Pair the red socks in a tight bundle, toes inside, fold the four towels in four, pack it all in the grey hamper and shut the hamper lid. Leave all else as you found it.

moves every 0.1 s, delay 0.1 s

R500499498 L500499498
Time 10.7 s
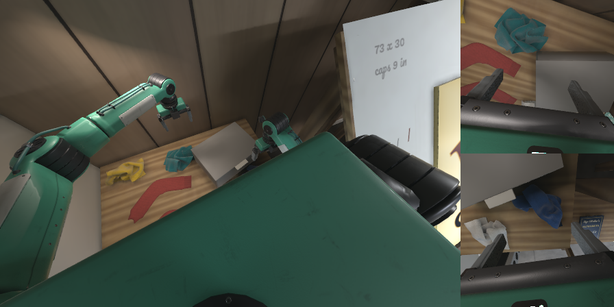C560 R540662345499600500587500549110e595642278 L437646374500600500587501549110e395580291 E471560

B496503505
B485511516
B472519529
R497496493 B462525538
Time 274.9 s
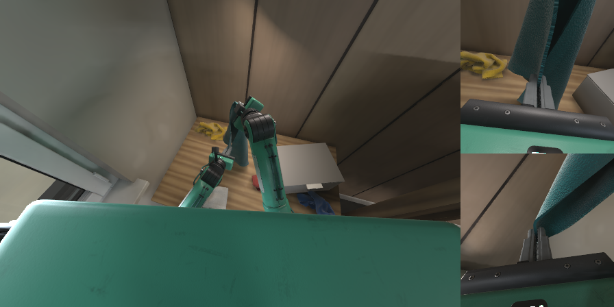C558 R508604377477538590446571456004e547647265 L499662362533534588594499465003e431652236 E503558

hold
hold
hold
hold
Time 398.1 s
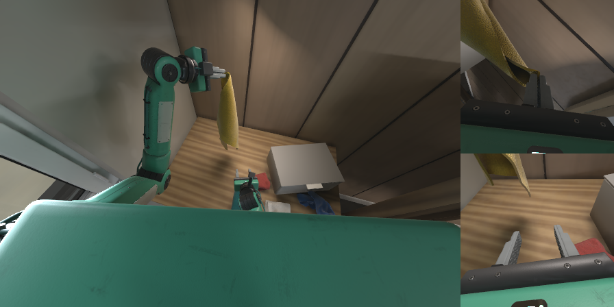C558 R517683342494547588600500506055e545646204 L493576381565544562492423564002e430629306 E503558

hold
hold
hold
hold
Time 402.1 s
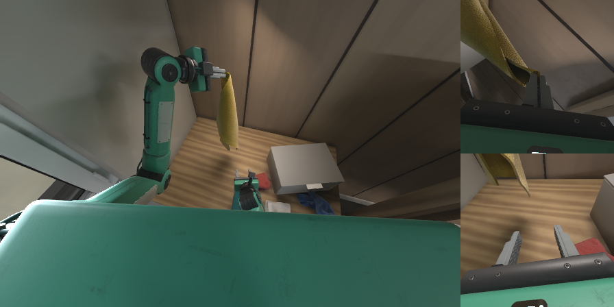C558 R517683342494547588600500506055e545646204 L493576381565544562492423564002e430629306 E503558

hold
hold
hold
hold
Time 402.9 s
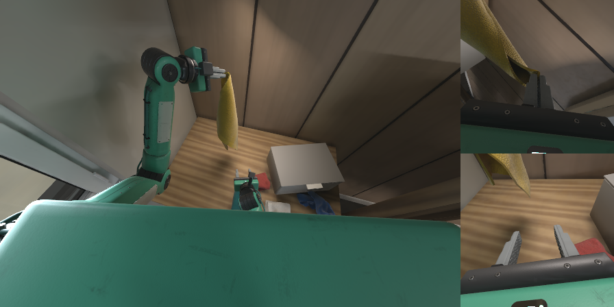C558 R517683342494547588600500506055e545646204 L493576381565544562492423564002e430629306 E503558

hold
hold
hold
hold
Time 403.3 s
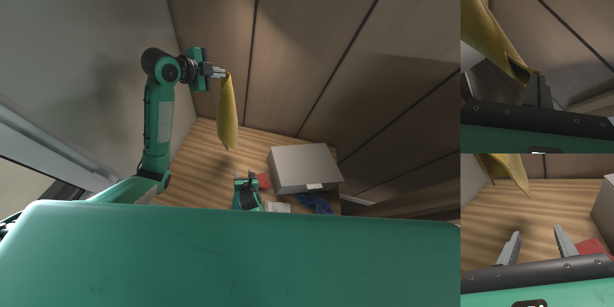C558 R517683342494547588600500506055e545646204 L493576381565544562492423564002e430629306 E503558

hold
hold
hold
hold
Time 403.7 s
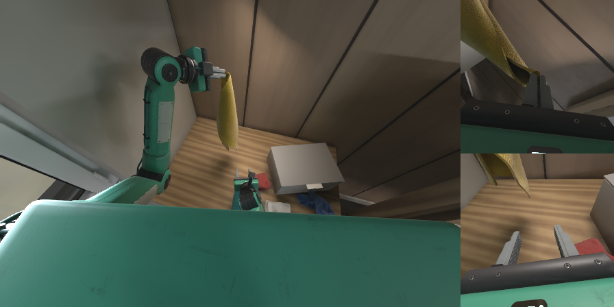C558 R517683342494547588600500506055e545646204 L493576381565544562492423564002e430629306 E503558

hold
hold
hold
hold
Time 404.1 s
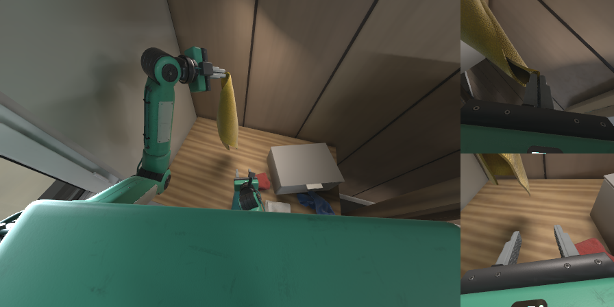C558 R517683342494547588600500506055e545646204 L493576381565544562492423564002e430629306 E503558

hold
Re508503503
Re520506507
Re528508510
Re531507512
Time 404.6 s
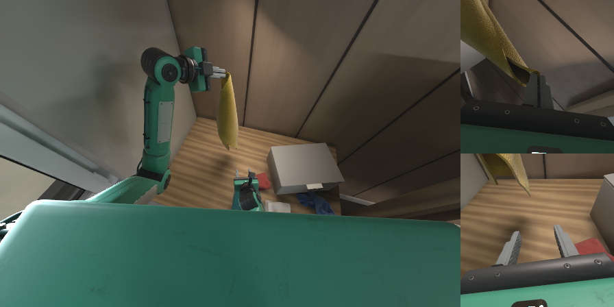C558 R517683342494547588600500506055e549646205 L493576381565544562492423564002e430629306 E503558

R499501503502500500500e524506514
R496506514506500500500e501504515
R494509519508500501500e486503514
R495505513506499501500e495503512
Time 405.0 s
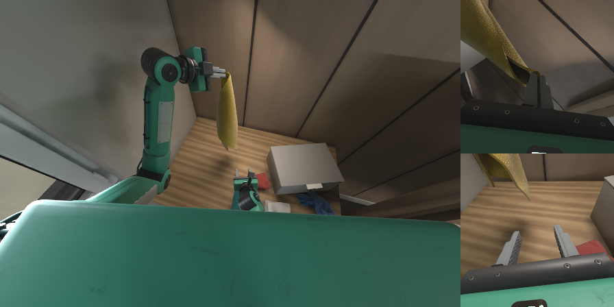C558 R516684345495544590600500506055e555649210 L493576381565544562492423564002e429629306 E503558

Re513504510
R500500501501500500497e516504511
R499503511505500500500e496502513
R496507522510500500496e474501515
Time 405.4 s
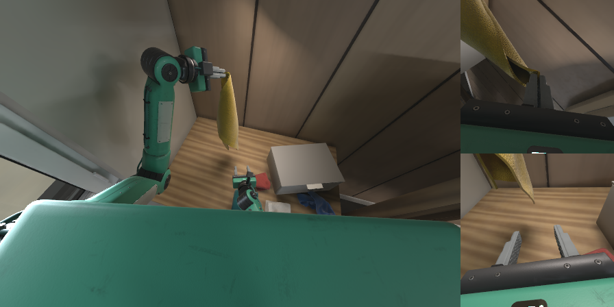C558 R515685348494539592600500507054e557650214 L493575381565544562492423564002e430629306 E503558

R493509527512500501500e475502521
R491509527511499501500e499505532
R493507526511499501500e523507542
R497505526511499501500e531506547
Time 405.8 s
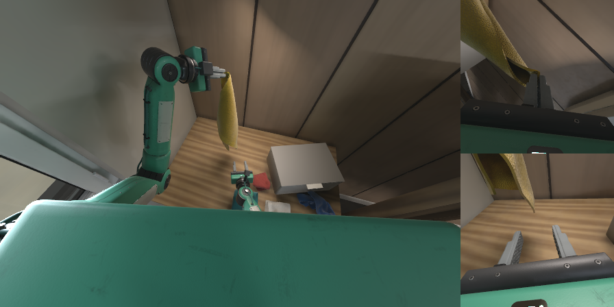C558 R513689359494525597600500507050e552651223 L493575381565544562492423564002e430629306 E503558

R499503525510500501500e522503545
R498501526507500501497
R498500525
R498500525
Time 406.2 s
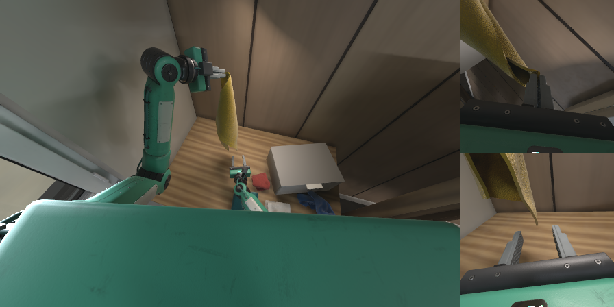C558 R510691370493511599600500507047e560653240 L493576380565544562492423564002e429629306 E503558

R498500523
R499500521
R500499518
R500499515
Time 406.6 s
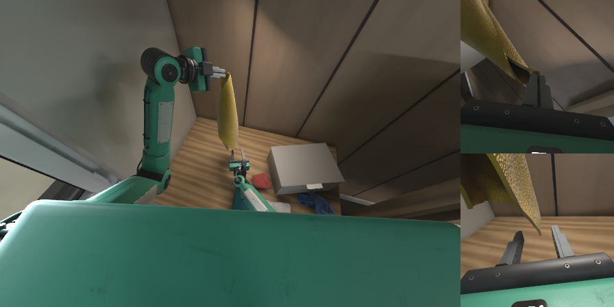C558 R510691380493510599600500507047e559652251 L493576380565544562492423564002e430629306 E503558

R499499513
R499499509
R500498505
hold
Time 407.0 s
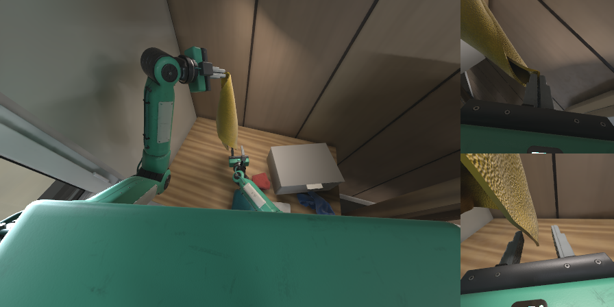C558 R509691386493510599600500507047e558650257 L493576380565544562492423564002e430629306 E503558

hold
hold
hold
hold
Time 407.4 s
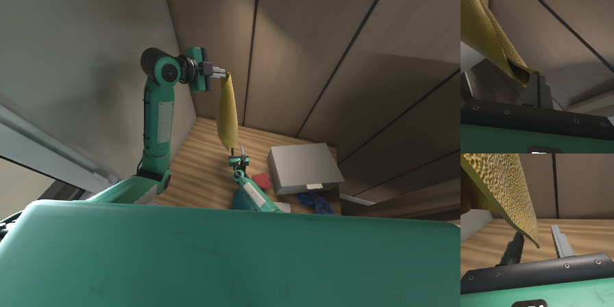C558 R510691387493511599600500507047e558650257 L493575380565544562492423564002e430629306 E503558

hold
hold
hold
R500498499501500500487
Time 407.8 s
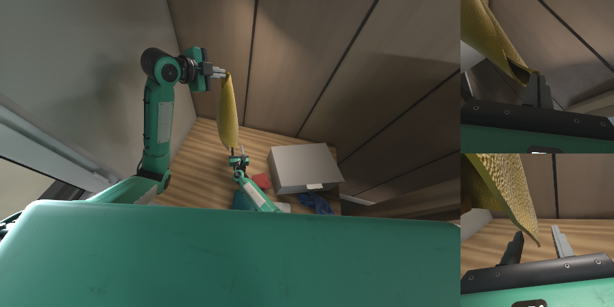C558 R510691387493511599600500507047e558650257 L493576380565544562492423564002e430629306 E503558

R500497499501500500473
hold
R500497499500500500493
hold
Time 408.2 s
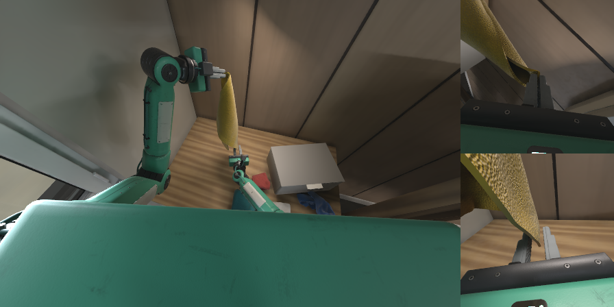C558 R509691387493510599600500507020e558650257 L493576380565544562492423564002e430629306 E503558

hold
hold
R501499499500500500495
hold
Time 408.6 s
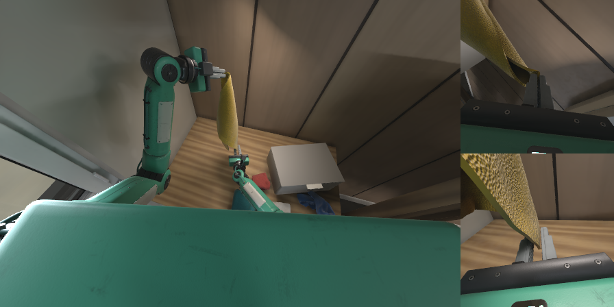C558 R509690387493510599600500507013e558650257 L493576380565544562492423564002e430629306 E503558

hold
hold
R500499499500500500495
hold
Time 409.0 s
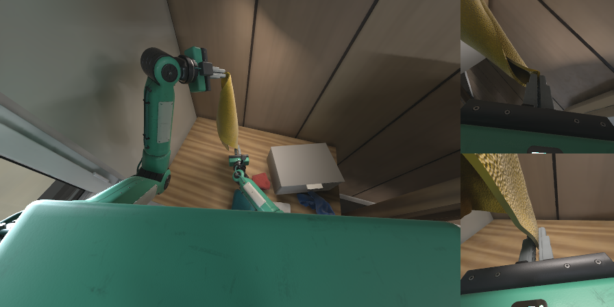C558 R509690387493510599600500507006e558650257 L493576380565544562492423564002e430629306 E503558

hold
hold
hold
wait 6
Re508499507
